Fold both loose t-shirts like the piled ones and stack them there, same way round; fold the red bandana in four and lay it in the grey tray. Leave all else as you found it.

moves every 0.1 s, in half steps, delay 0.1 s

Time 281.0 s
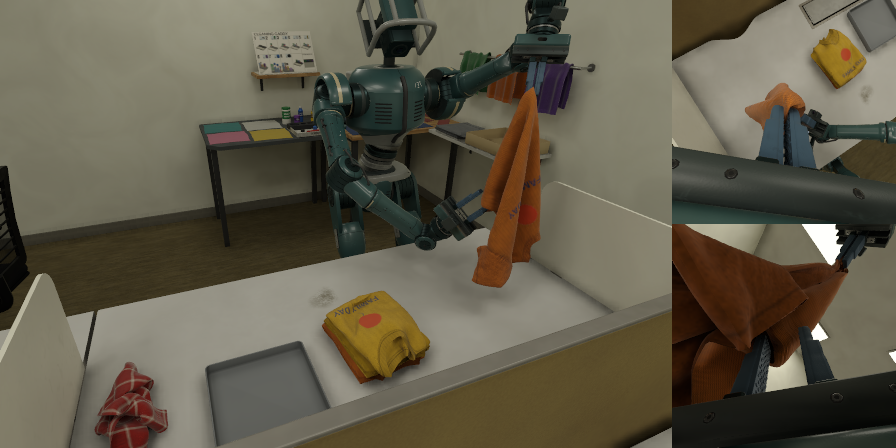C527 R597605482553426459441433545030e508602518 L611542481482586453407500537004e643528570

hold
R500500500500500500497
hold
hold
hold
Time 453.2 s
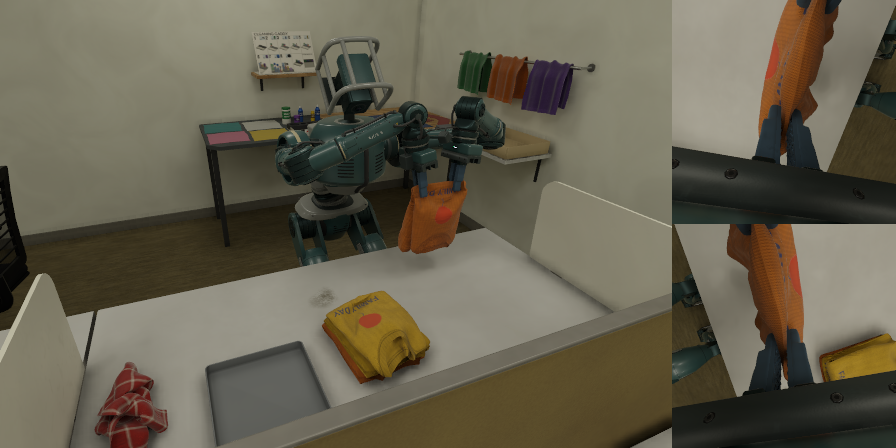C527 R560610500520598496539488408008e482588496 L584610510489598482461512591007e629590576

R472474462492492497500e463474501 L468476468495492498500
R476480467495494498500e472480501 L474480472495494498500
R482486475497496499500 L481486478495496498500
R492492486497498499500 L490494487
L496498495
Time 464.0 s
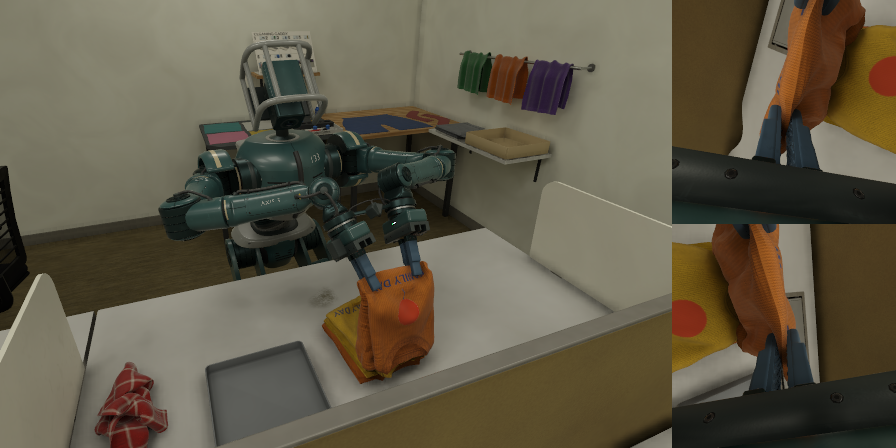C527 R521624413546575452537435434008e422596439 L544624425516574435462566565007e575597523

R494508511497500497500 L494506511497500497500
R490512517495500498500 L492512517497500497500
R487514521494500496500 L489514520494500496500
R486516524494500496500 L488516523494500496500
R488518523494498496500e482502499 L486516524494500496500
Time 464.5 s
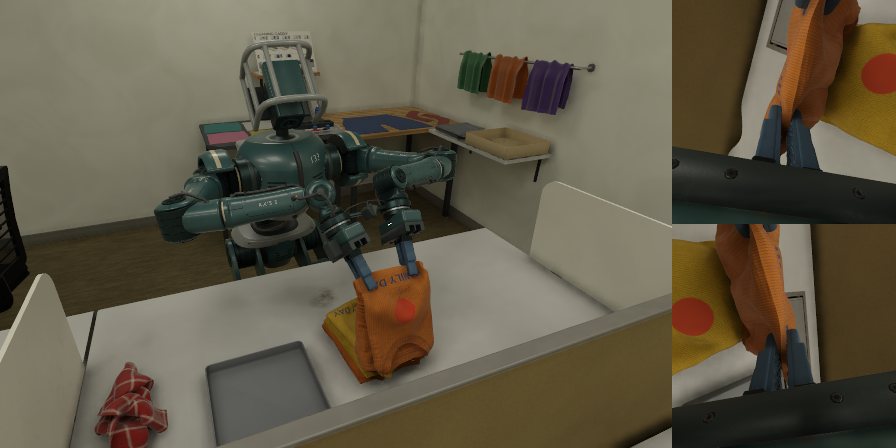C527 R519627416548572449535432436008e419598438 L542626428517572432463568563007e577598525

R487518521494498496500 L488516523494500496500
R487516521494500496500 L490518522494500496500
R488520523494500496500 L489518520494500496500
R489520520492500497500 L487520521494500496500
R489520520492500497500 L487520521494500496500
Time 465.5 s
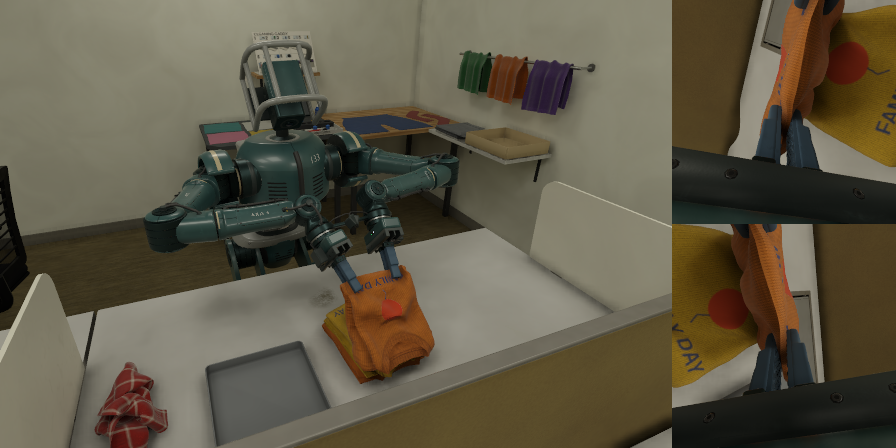C527 R513637427552562441530422445008e413603438 L536636440522562425468577555007e581604530

R491522519493500494500 L490522517491500495500
R490522517491500495500 L488522518493500494500
R490522517492500497500 L489522520494500496500
R490522517494500496500 L488524518492500497500
R490524517494500496500 L492522517492500497500e502514504
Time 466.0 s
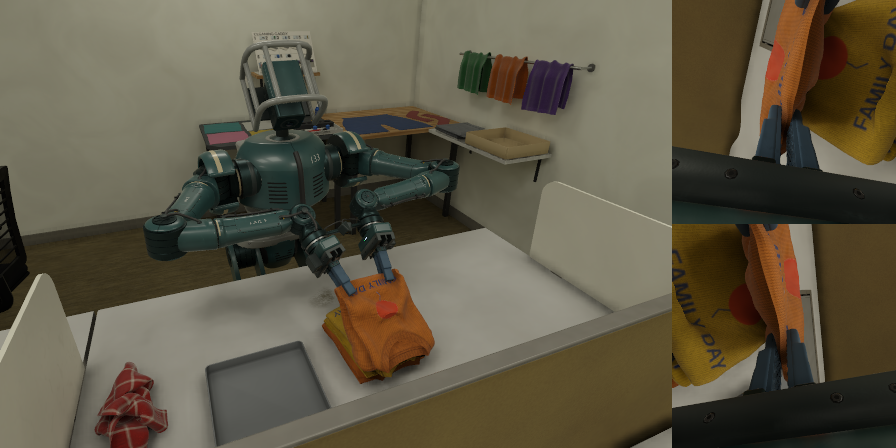C527 R511643432555556437527417451008e411608438 L533642445524556421472582549007e582609531

R490524517491500495500 L492524517491500495500e501514502
R490524517491500495500 L490524517
R490524517494500496500 L490526517494500496500
R491522515494500496500 L489522516494500496500
R491524515495500498500 L489524516494500496500e495486489
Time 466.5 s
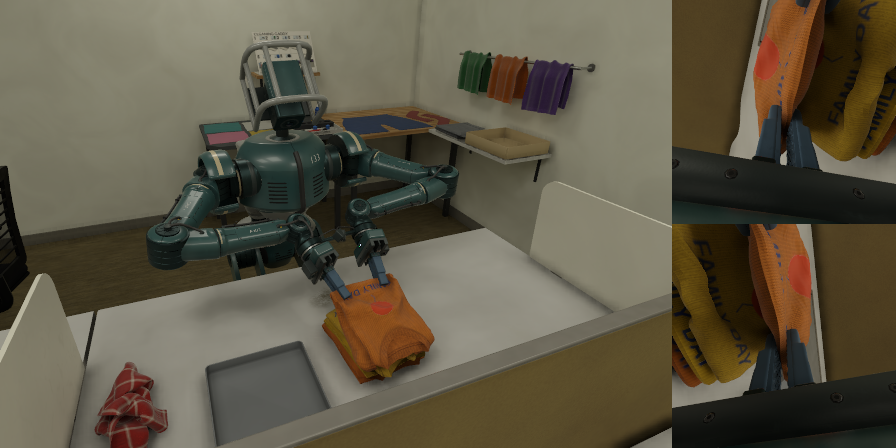C527 R508649437557549434524414456008e411614438 L531649449526550417474586544007e582613531

R493522514495500498500 L490520513495500498500e488446477
R496516511 L495514509497500497500e484428474
R498508505 L502508505e489448485
Le493478494
hold
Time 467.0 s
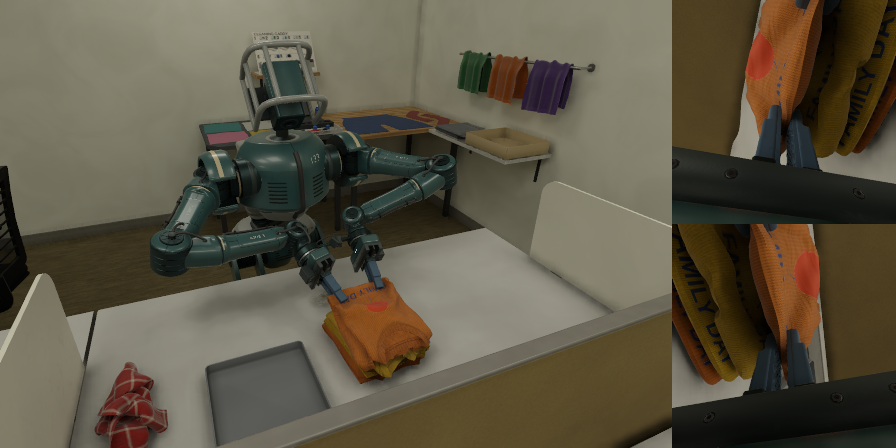C527 R506654440557546432523412459008e412618438 L529653452527546415477588540007e579603527

hold
hold
L500500500
hold
L501500502
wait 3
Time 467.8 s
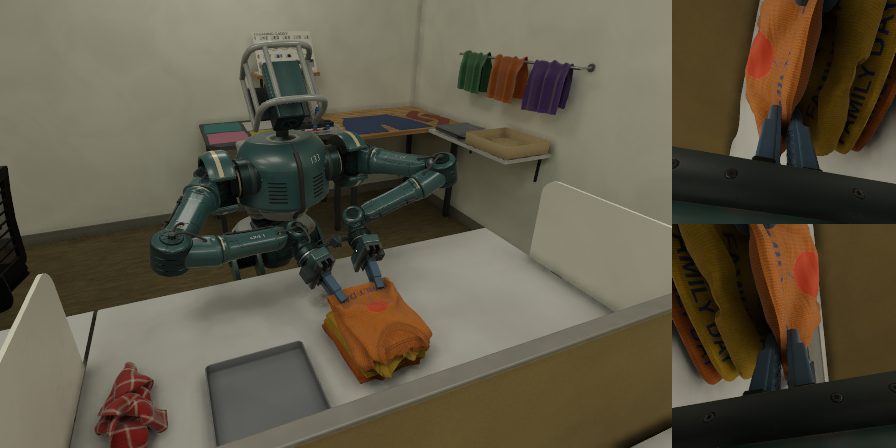C527 R506654440557546432523412459008e411618438 L529653452527546416476588541007e579602527

hold
R498500501500500500506 L497500499501498502510
R499500503503500501514 L497502499502498504515
R499500503505500502500 L497502499504500505500
R499500503506500504503 L499500503506500504503
R496500506509500505500e499484498 L498498505508500503500
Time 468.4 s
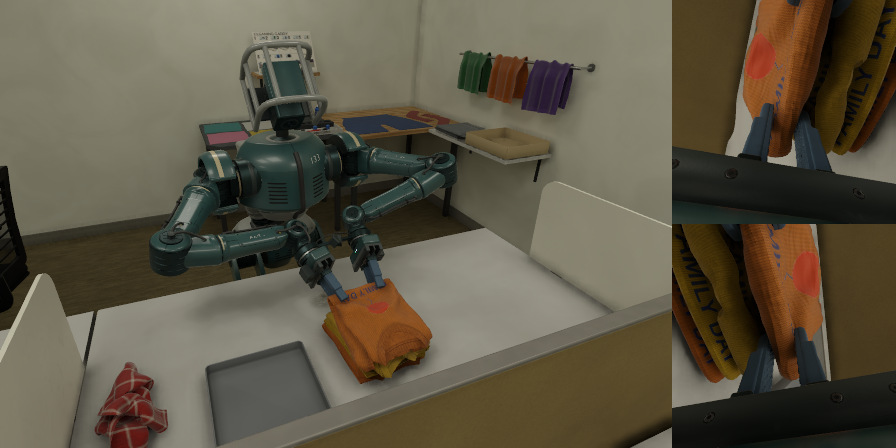C527 R506654440557549433524413457025e411617438 L529654452526549417474587543025e579602527

R493500510509500505500 L494500511509500505500
R492500517509500505500 L492500517509500505500
R489500520509500505500 L487500521509500505500
R485500524510500507500 L485500524509500505500
R484502527511500506500 L484502529511500506500
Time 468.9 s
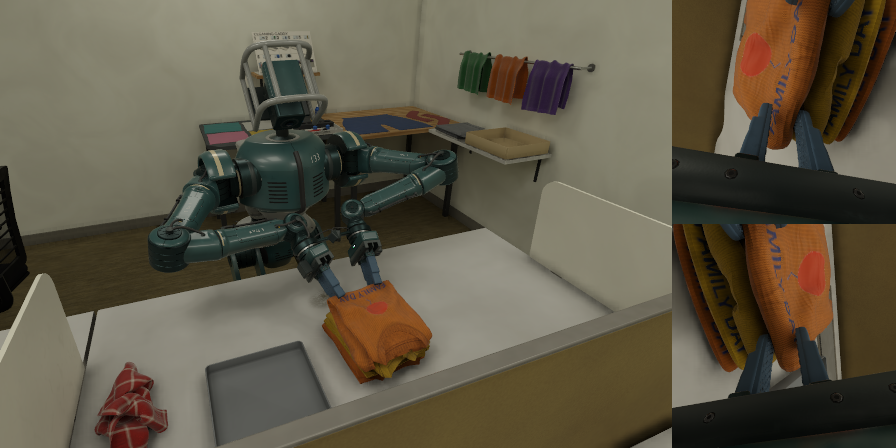C527 R504654444554557438528418450025e411615438 L526654456524556421470582549025e579601527

R484502529511500506500 L484502529512500508500
R483502530512500508500 L484500529512500508500
R483500531512500508500 L483500531514500507500e498486501
R483498531512500508503 L483498531514500507503e496482500
R483494531515500509500 L484492529514500507500
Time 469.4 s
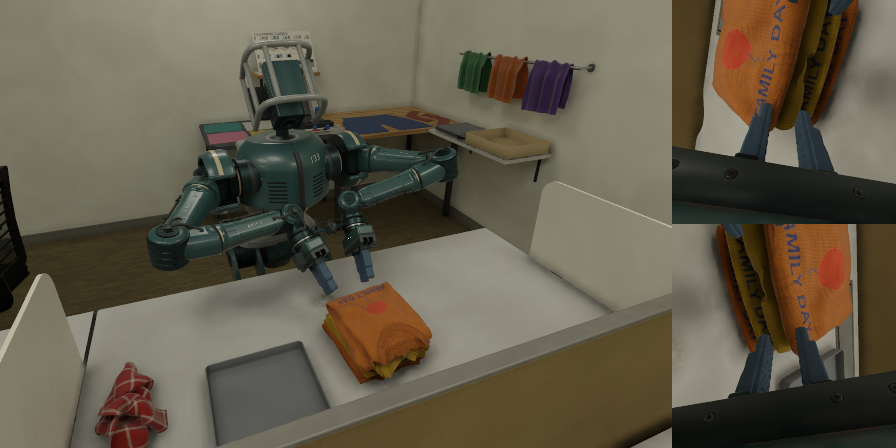C527 R500654452550566445533426441025e411614438 L522654464520566428465574558025e580599528

R484486527517500508505 L484486529515500509506
R485476526517500510500 L485476526517500510500
R488470523517500510500 L486472524519500509500
R493480514512500508500 L493480514512500508500
L497492503
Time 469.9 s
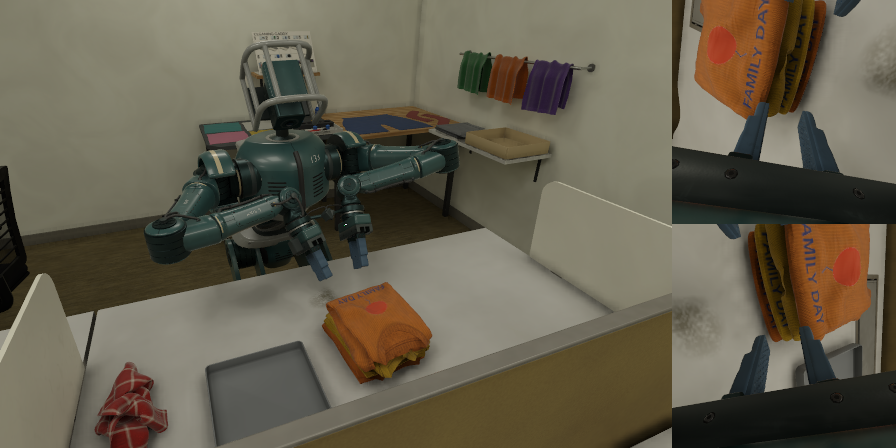C527 R496649459545578456538438431032e412610438 L518648471514578439460561568031e580593530

R500500500 L500500500
hold
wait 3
B499497499
B496492496
B494486494
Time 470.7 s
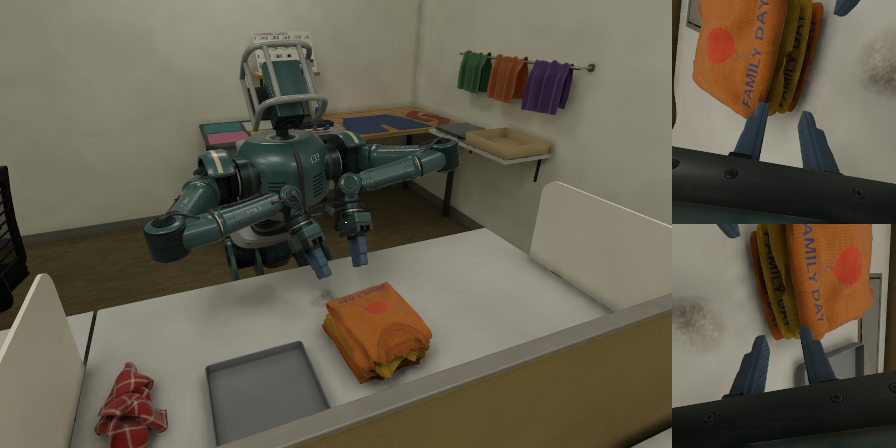C527 R495649459544578456539439430032e411609438 L518648471513578439459560569031e580592531

B491481491
B489476489
B487472487
B486468486
B485465485
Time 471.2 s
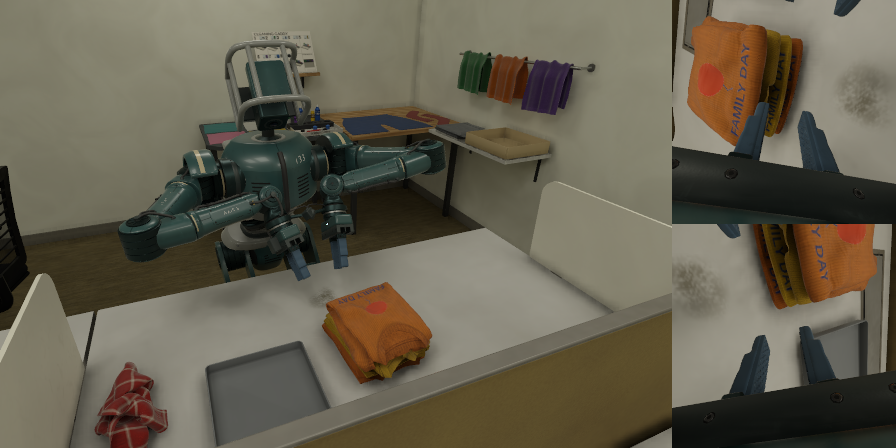C527 R480649457543578455536439429032e396609439 L503648469511578439462560570031e567592526

B484464484
B484464484
B484464484
B485465485
B485467485
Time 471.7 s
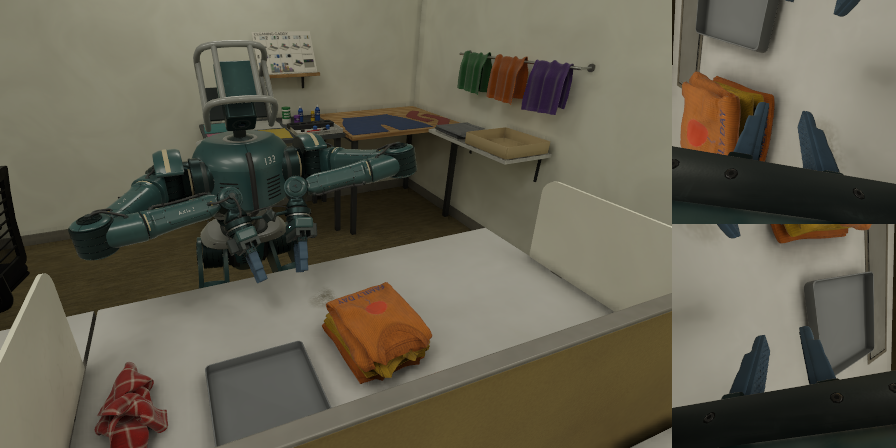C527 R454649455540578452532439427032e368609441 L477648465508578438466560572031e544592518

B487471487
B489475489
B491479491
B493484493
B496490495
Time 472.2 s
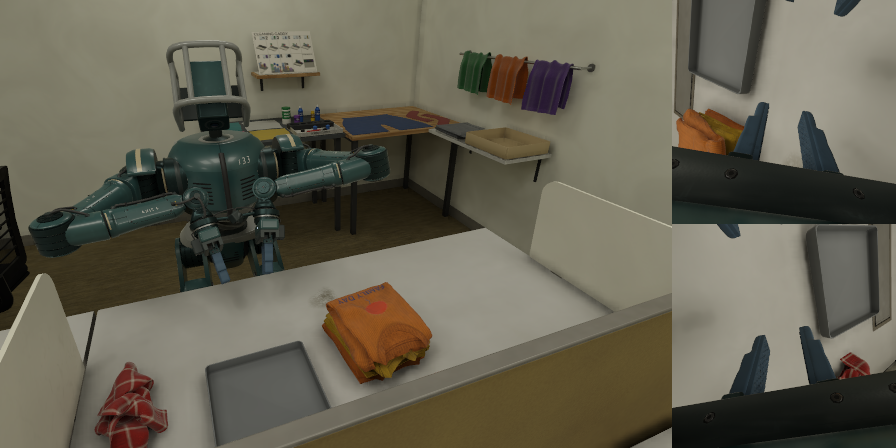C527 R433649454538578451529439426032e347609444 L457648463505578438469560574031e526592513

hold
hold
hold
hold
hold
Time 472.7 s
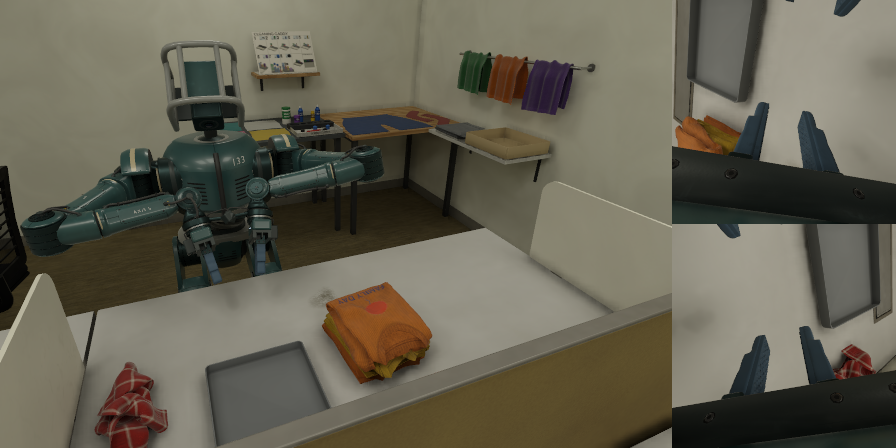C527 R429649454537578450528439426032e343609445 L453648462504578438470560574031e523592512

R499502492501506497500
R497502484503514492500
R493504475503520488500
R491504469504524485500
R491506465504528485500
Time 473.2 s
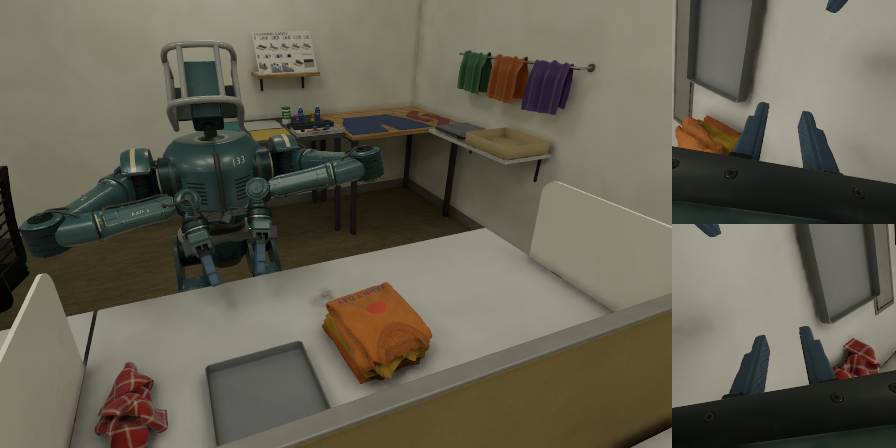C527 R429649451537578449521440423032e342610445 L453648462504578438470560574031e523592512

R491506465504528485500
R491504465506528484500
R491504465505528482500
R491506465503528483500
R492506466504526485500
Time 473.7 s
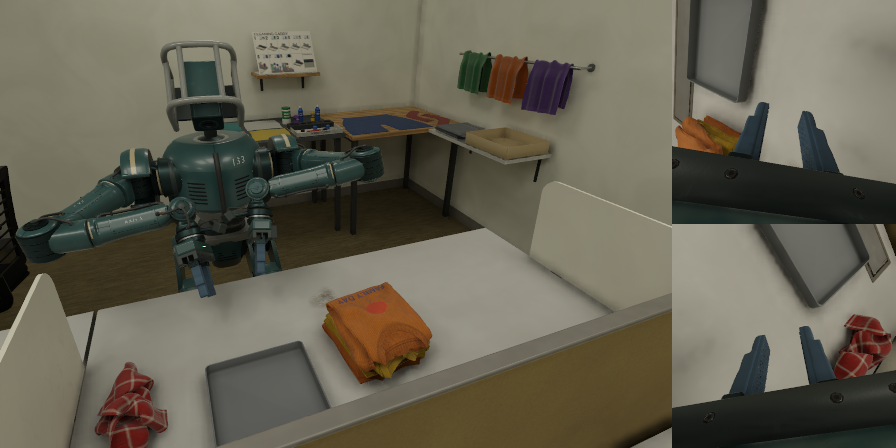C527 R426650442534575444492443419032e337615446 L453648462504578438470560574031e523592512

R492504466504526485500
R492506466504528485500
R491506465504528485500
R491506465506526484500
R490506467505526482500
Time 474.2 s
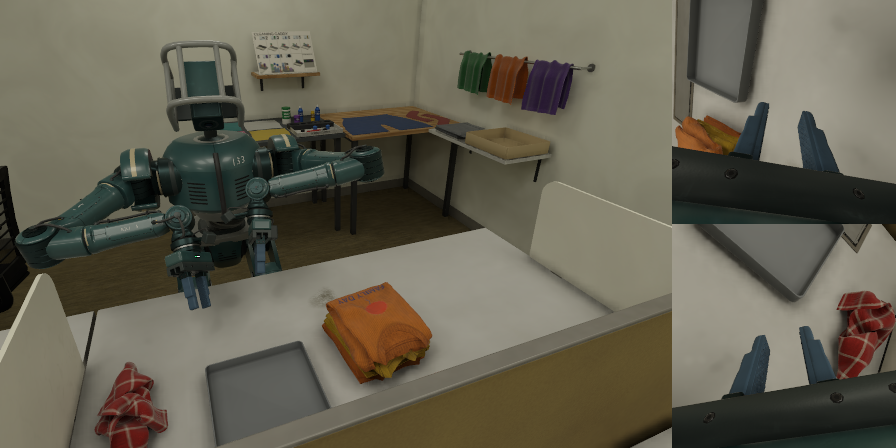C527 R424652432529573438461450423032e335619447 L453648462504578438470560574031e523592512

R490504467503528483500e495506502
R492506466504528485500
R491506465504528485500
R492506466504526485500
R490504467504526485500
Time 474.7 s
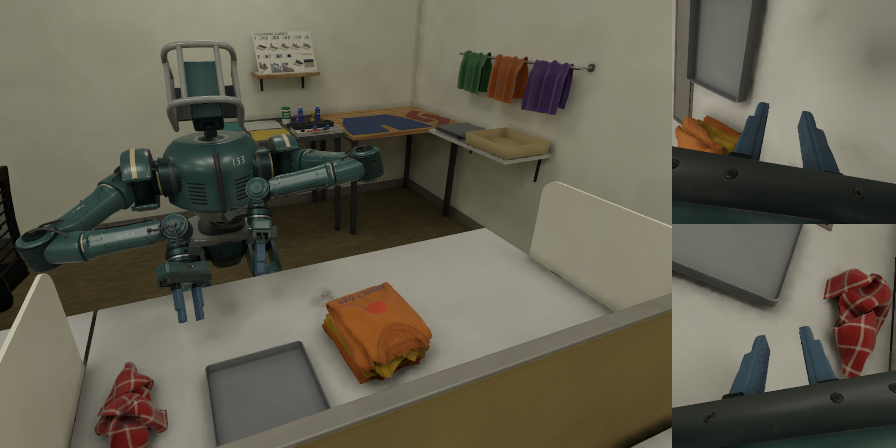C527 R421654423524572435436461434032e334621448 L453648462504578438470560574031e523593512

R490506467506528484500
R489506465506528484500
R491506465503526483500
R492506466503526483500
R490506467504528485500
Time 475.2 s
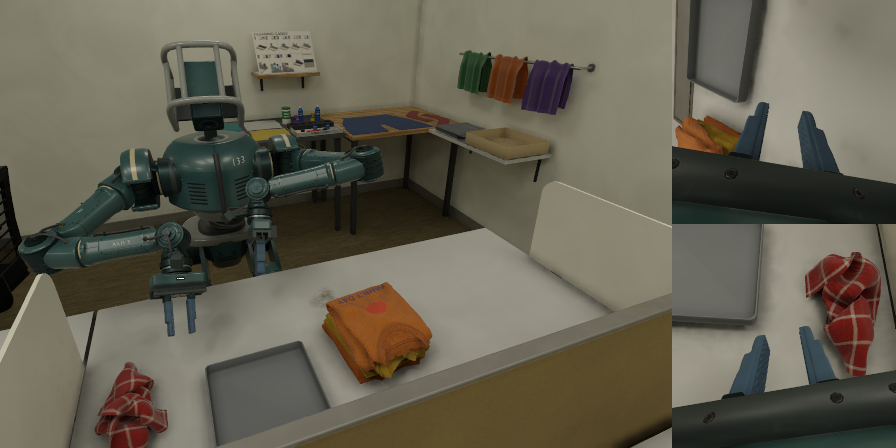C527 R418655413518572433417475451032e334624449 L453648462504578438470560574031e523592512

R490504467504528485500
R490506467504528485500e508502499
R490506467506526484497
R492506466506526484500
R492506468504526485500
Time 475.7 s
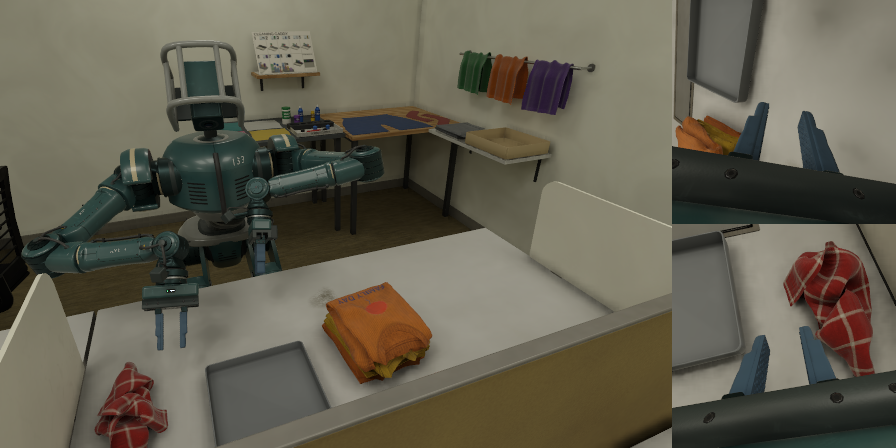C527 R415657405511573433404489473029e335626449 L453648462504578438470561574031e523592512

R492504473503522488500
R493504479502518490500
hold
hold
hold
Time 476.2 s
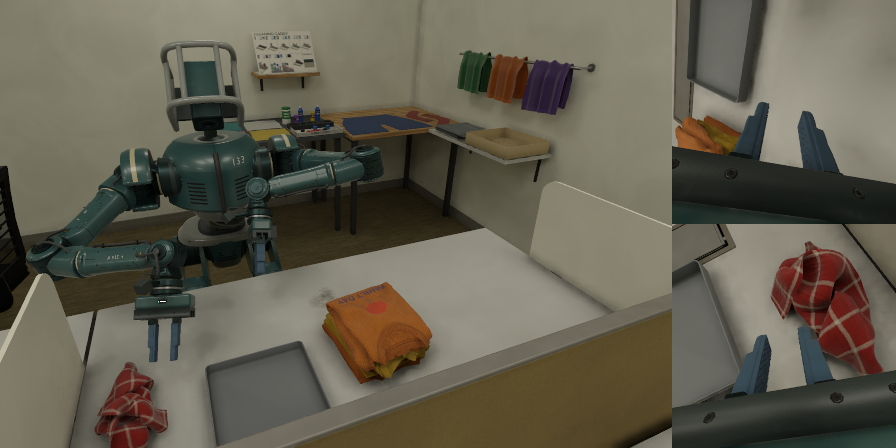C527 R414659398506574434400500491029e337628449 L453648462504578438470560574031e523592512

hold
R501506497
R502514495
R503522492
R502526490
R502526490
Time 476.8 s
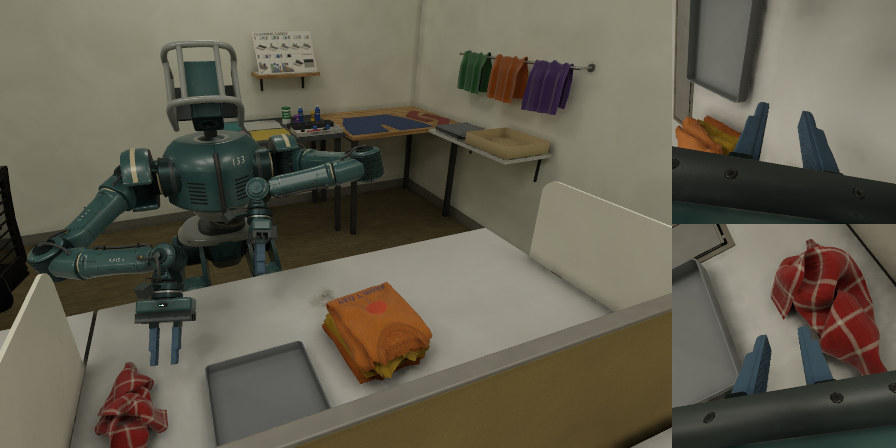C527 R414661398506574433400500490029e338629449 L453648462504578438470560574031e523592512

R504526489499500498497
R503524488
R502524486
R502522486
R502520486
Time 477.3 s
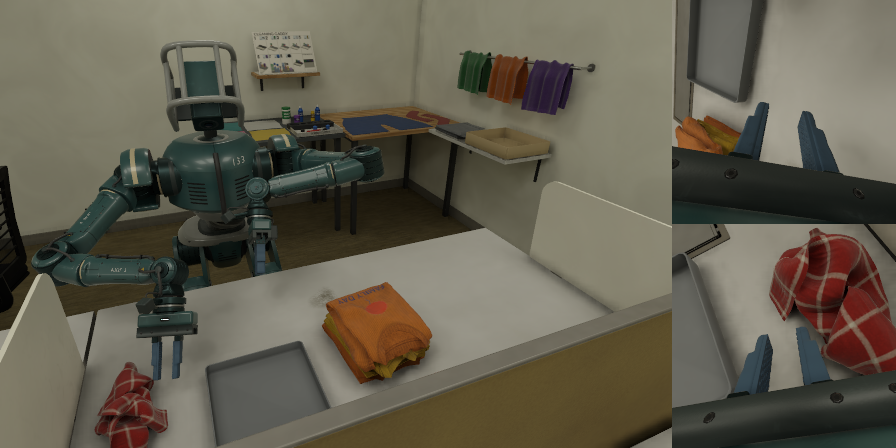C527 R415668394507574433400500491026e339632450 L453648462504578438470560574031e523592512

R502520486
R502520486
R500518485
R497518484
R496516480e501494497
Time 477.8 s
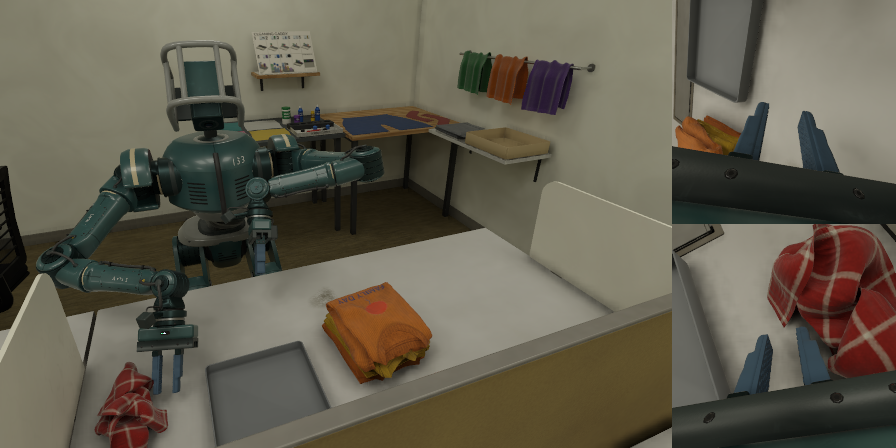C527 R415673390507574433400500490026e340634450 L453648462504578438470560574031e523592512

R495510478e503494497
R498502475
R502502475
R504500479
R503500483
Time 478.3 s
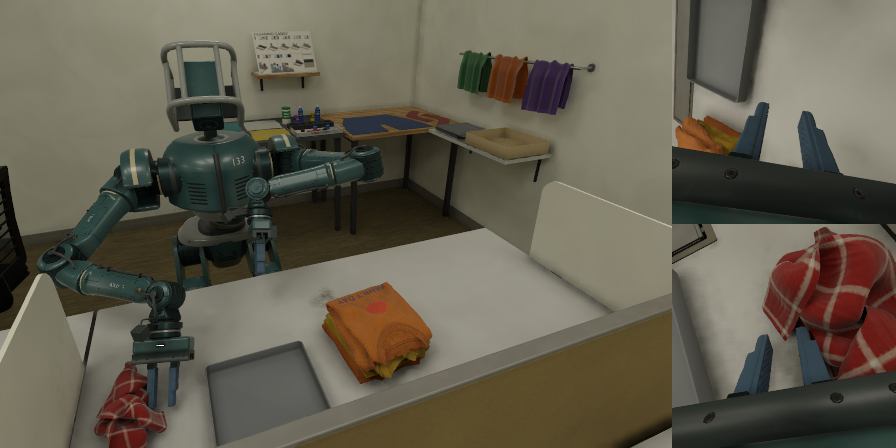C527 R414676384507574433400500491026e341634450 L453648462504578438470560574031e523592512

R504498489
hold
R500500500
hold
hold
R500500500500508500500
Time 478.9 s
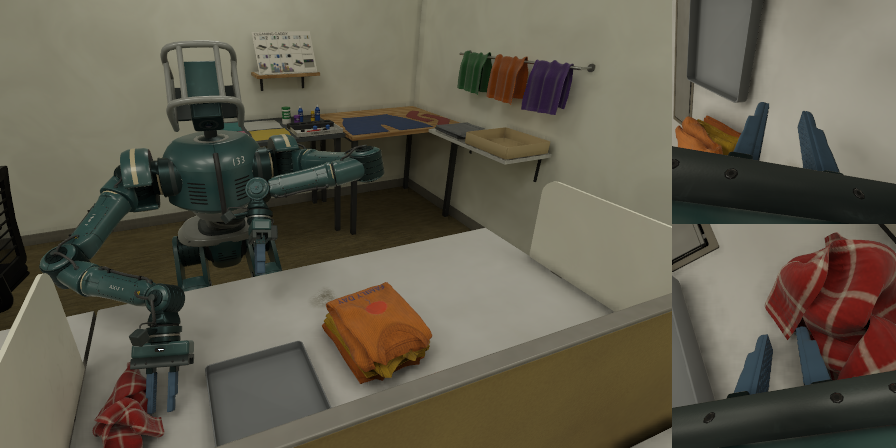C527 R415676382507574433400500490026e343633449 L453648462504578438470560574031e523592512

R503500501500516500500
R504500500498522501500
R504498498498528501503
R503500497498530501500
R502500495498532501504
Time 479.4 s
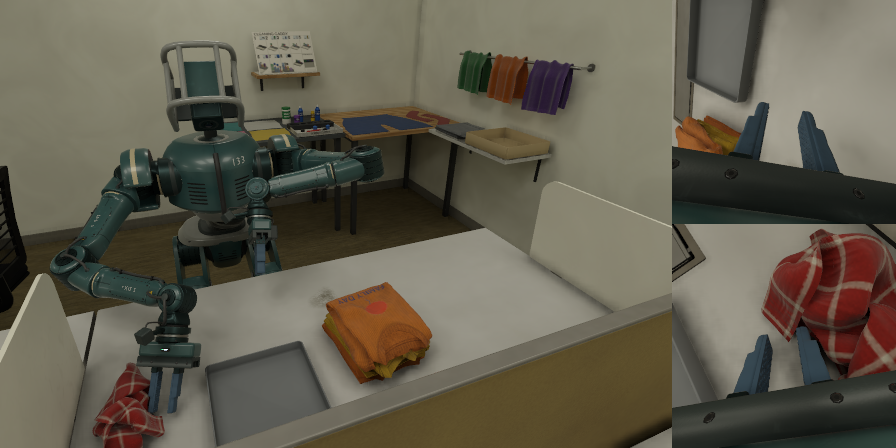C527 R416676382494574433400500509029e349634449 L453648462504578438470560574031e523592512

R499500494500532500500
R499498494500530500500
R499500492498528501500
R498500490498526501500e539490498
R495500489500522500500
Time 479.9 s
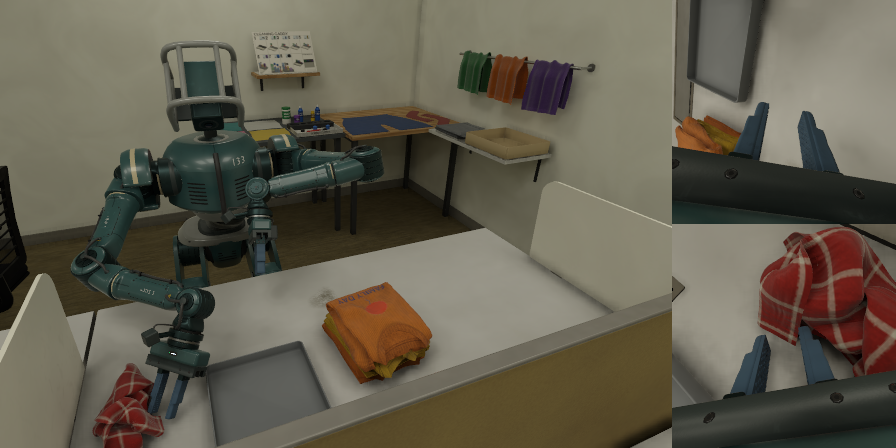C527 R415676380475573437407500536030e361635448 L453648462504578438470560574031e523592512

R492500486500520500500
R492502488500516500500
R493500490500512500500
R497498493
hold
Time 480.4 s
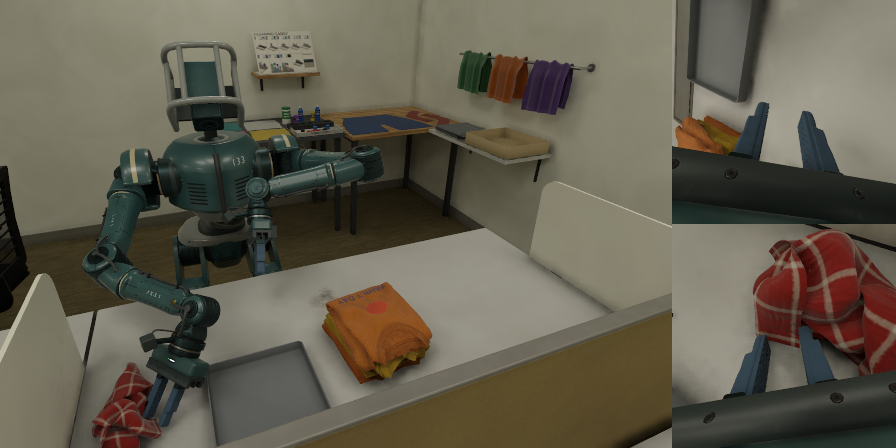C527 R414676377466574441413500550030e368633448 L453648462504578438470560574031e523593512

hold
hold
hold
R505496506503494501500
R510490513506486499500
R511486515513480499500
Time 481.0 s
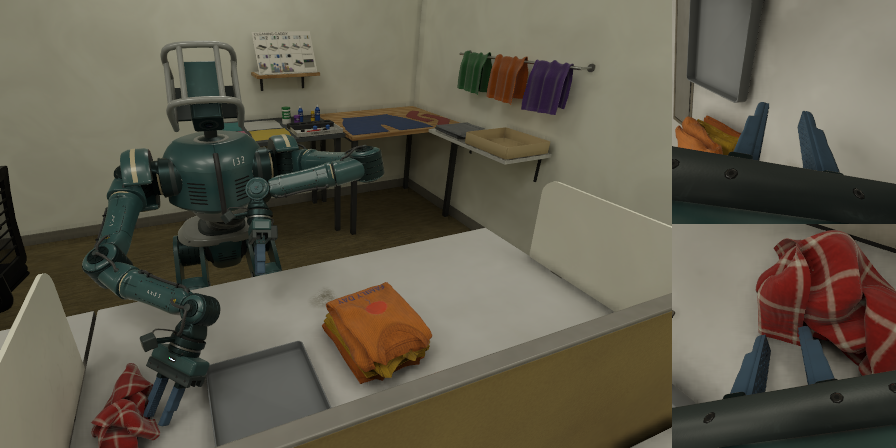C527 R415676378468574441412499547030e368633448 L453648462504578438470560574031e523593512

R509486509517476499500
R507486506520474500500
R503486503520474500500
R503488501519474498500
R500488500519474498500
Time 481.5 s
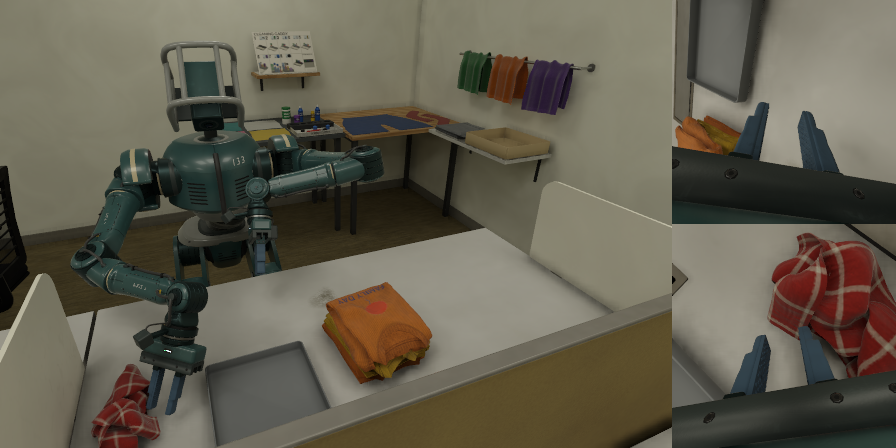C527 R417672380481583448403494525030e363630447 L453648462504578438470560574031e523593512

R499488498520474500500
R499490498520474500500
R497492499519474498500
R497494499517474499500
R497494497518474501500
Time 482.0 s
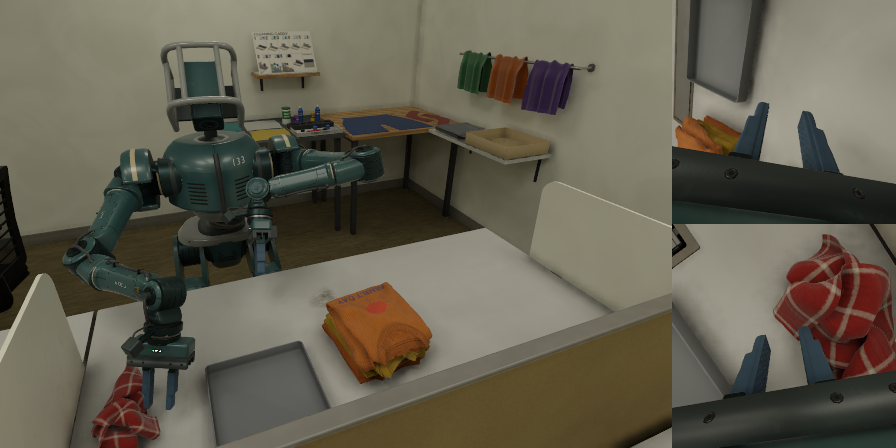C527 R416669380494591460400493500030e360627446 L453648462504578438470560574031e523593512

R499496498520474500500
R497498497520474500500
R495500498519474498500
R494498496519474498500
R494498496517474499500
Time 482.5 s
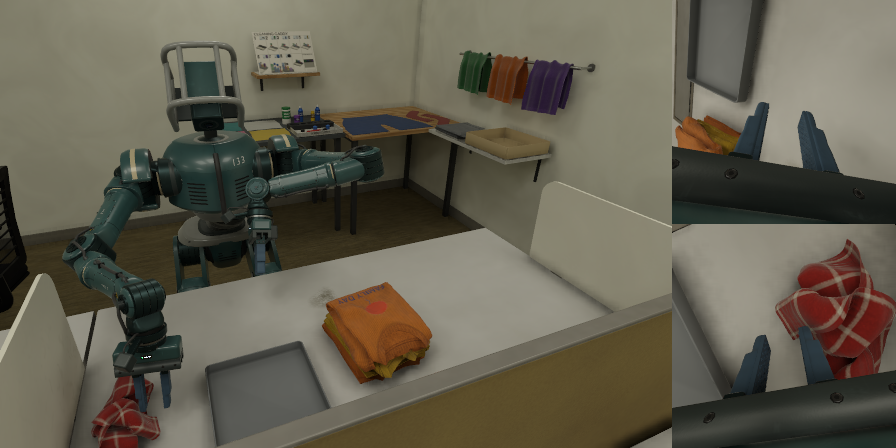C527 R415668379502597474403496477030e361624445 L453648462504578438470560574031e523593512

R496498495515478500500
R496500495512484501500
R497504499
R497510499
R497514499500500500500
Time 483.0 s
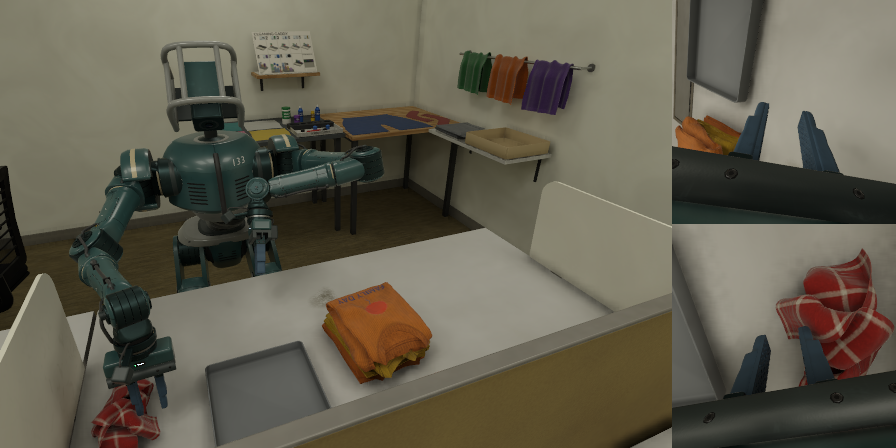C527 R414669378505599487408500460030e366621445 L453648462504578438470560574031e523593512

R500516500
R500514500
R500514500
R502514499
R502514499
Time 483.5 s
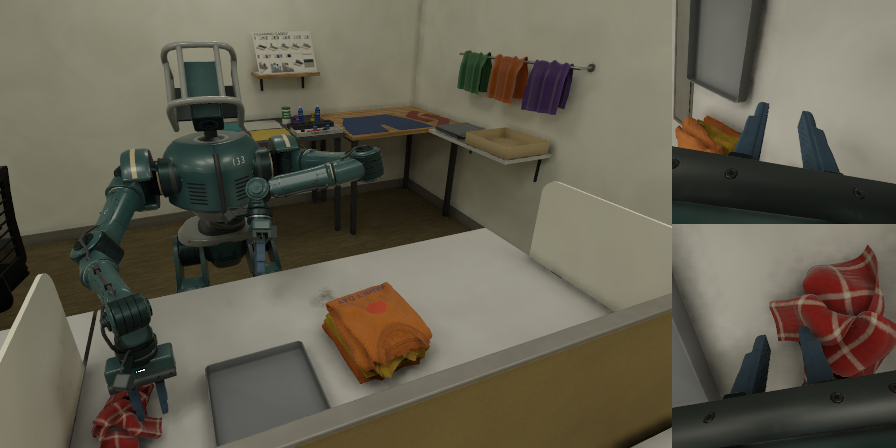C527 R414672378505599487408500460030e366623445 L453648462504578438470560574031e523593512

R500512500
R500512500
R500510500
R500510500
R500508500
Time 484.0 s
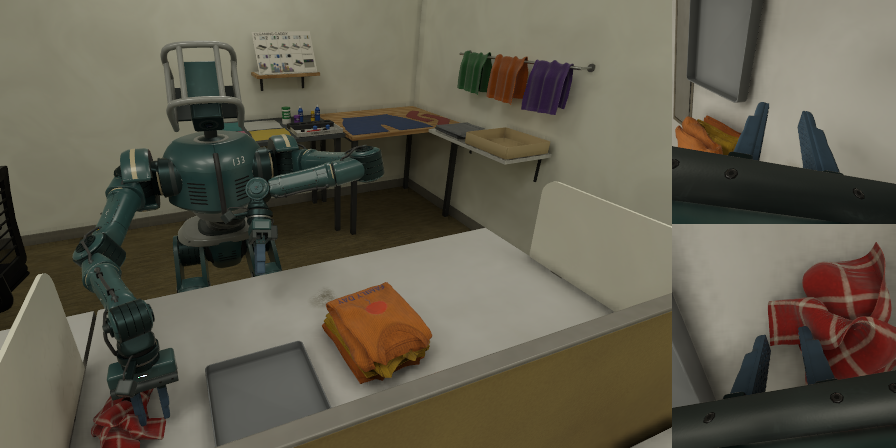C527 R414675378505599487408500460030e367624446 L453648462504578438470560574031e523593512

R500508500
hold
hold
hold
R498498501500500504495
R497498499497502508500
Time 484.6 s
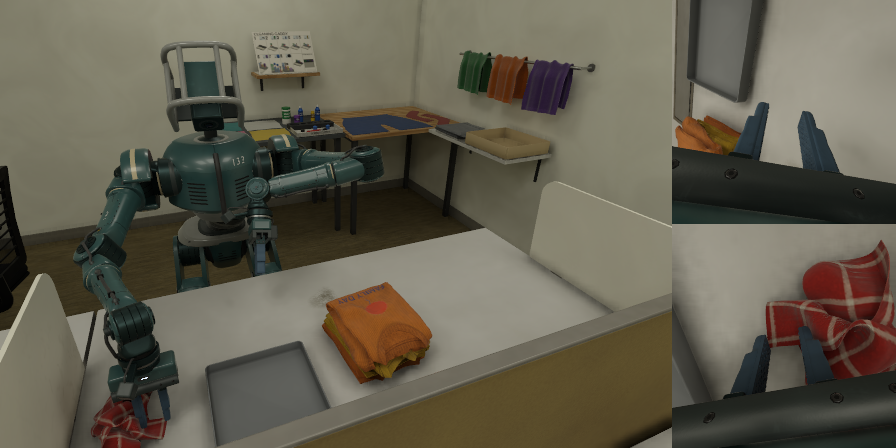C527 R414677378505599487408500460030e367625446 L453648462504578438470560574031e523593512

hold
hold
R497502499
hold
hold
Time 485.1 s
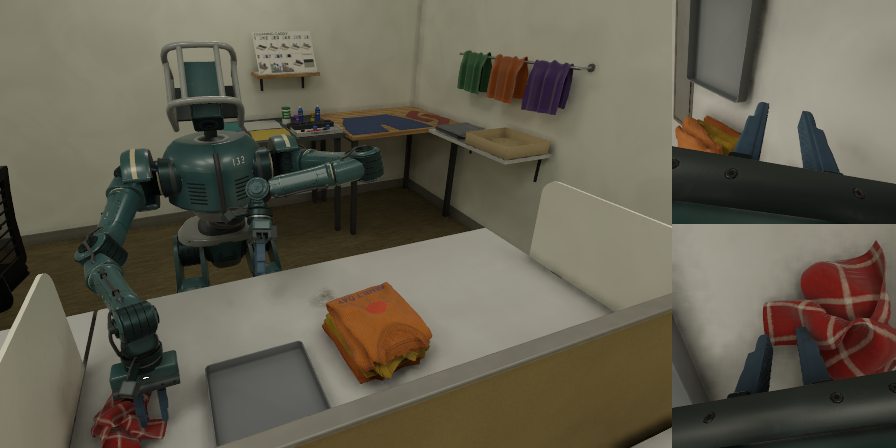C527 R414677378502599485408496461025e368624446 L453648462504578438470560574031e523593512

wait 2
R500502500
R500506500
R502506499
R502506499
R502504499
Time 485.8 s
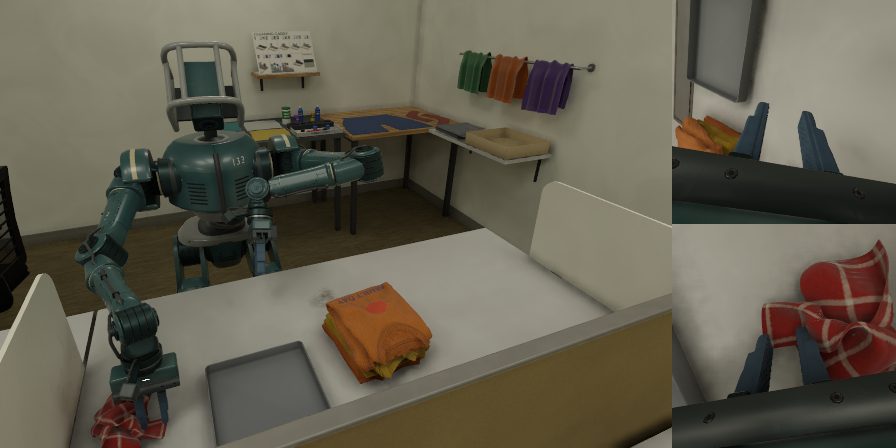C527 R414678378502599486408496461025e368625446 L453648462504578438470560574031e523593512

R500506500
R499506498
R499506498500500500496
R497508499
R497508499500500500495
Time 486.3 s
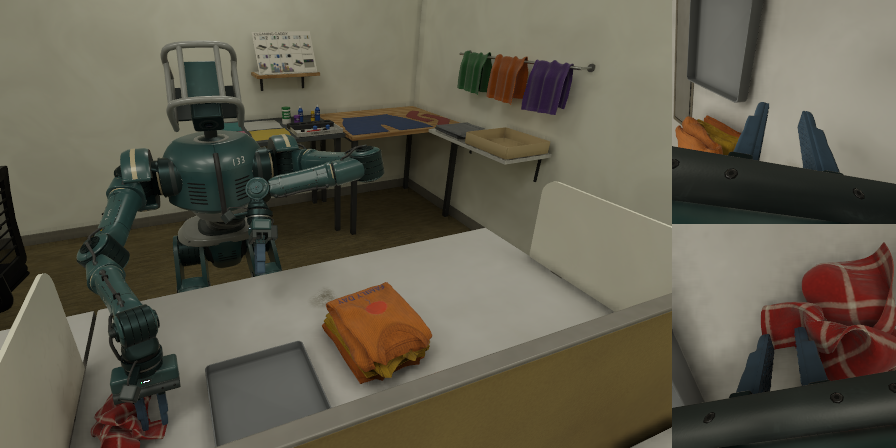C527 R414679378502599485408496461022e368625446 L453648462504578438470561574031e523593512

R495506498
R495506498501500502497
R493508499
R493506499501500502496
R492506497
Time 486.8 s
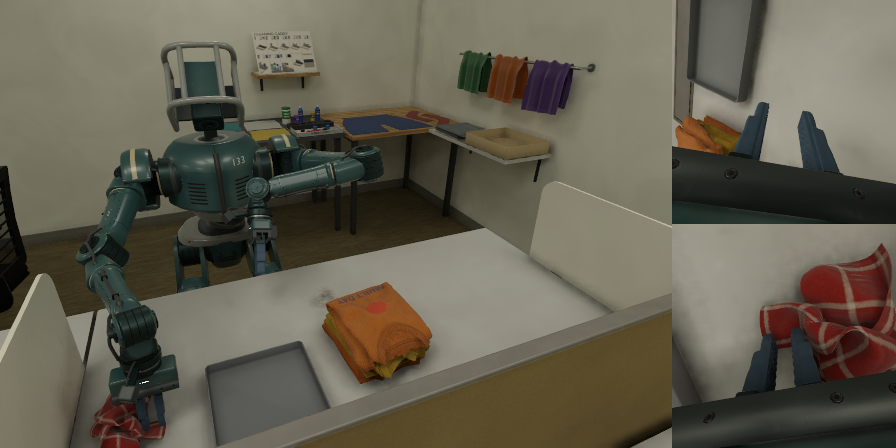C527 R413679377502599485408496461012e368625446 L453648462504578438470561574031e523593512

R494506496500500500497
R495508498
R495506498500500500497
R493506499
R493506499501500502505
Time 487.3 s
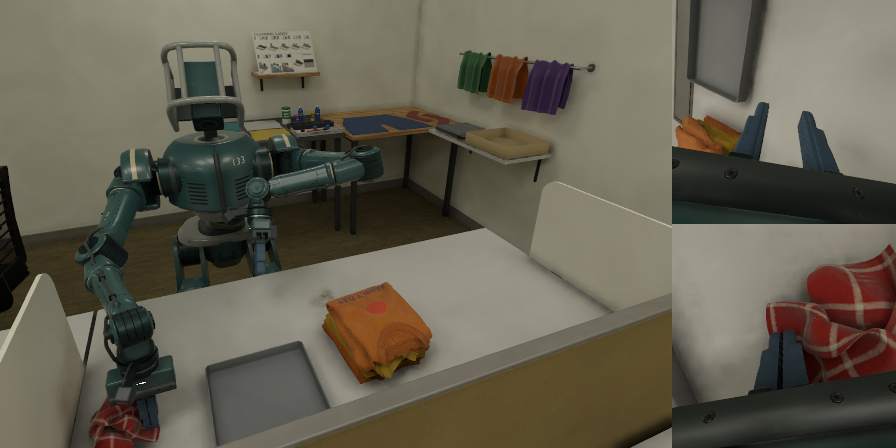C527 R412679377502599485408496461002e368625446 L453648462504578438470561574031e523593512

R495508498
R495508498501500502495
hold
R495506498
R495506498
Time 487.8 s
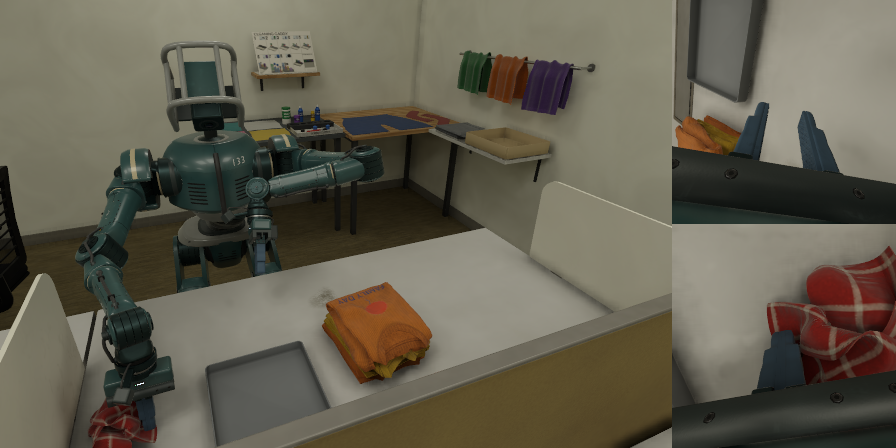C527 R412679377502599486408496461000e368625446 L453648462504578438470561574031e523593512

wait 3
R497508499500500500500
hold
hold
R496506500500500500510
R493506499
R492506497
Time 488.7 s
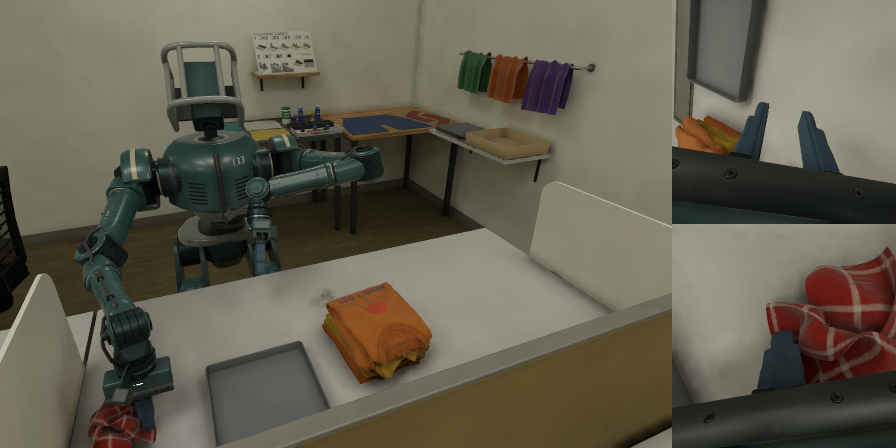C527 R411679376502599486408496461000e367625446 L453648462504578438470561574031e523593512

R495506498501500502506
R493506499
R493506499500500500506
R492506497
R492506497500500500505
